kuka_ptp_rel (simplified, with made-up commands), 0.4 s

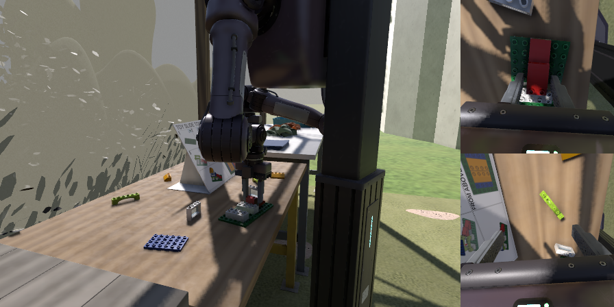R joints -6 10 -14 119 23 -112 62, 391 -198 912, 0 0 -100, -93 -36 0, 110. L joints -13 20 -52 111 -28 -87 3, 194 8 781, 0 0 -100, -98 -18 0, 42. Torso joints 811. Base. Camera -368 704 1106, 68 -71 -19, -73 -69 -1

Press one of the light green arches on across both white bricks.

R: PTP_REL {A1 -0.01, A2 0.01, A3 -0.05, A4 0.00, A5 -0.01, A6 0.01, A7 0.05}
L: PTP_REL {A1 -4.65, A2 -2.20, A3 5.86, A4 5.87, A5 -0.09, A6 -5.32, A7 -2.31}
L: GRIP(38.4)
